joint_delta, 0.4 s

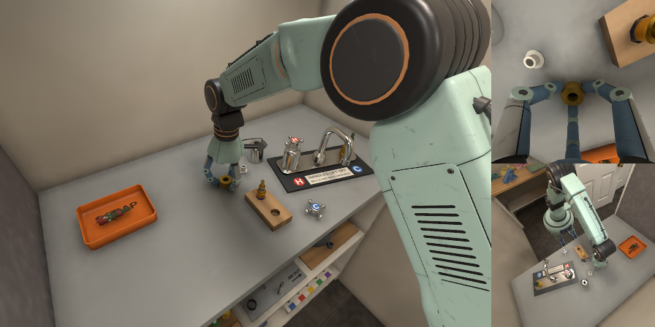R joints 3 27 86 1 56 -122, 531 -27 18, 0 0 -100, -49 87 0, 38, tips 0 -27 146, 22 13 146, -24 14 147. Torso joints 166. Base. Camera 122 237 490, 60 -48 -64, -59 -80 5

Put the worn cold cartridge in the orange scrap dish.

R501487493500520499503t500500500i501500500m501500500
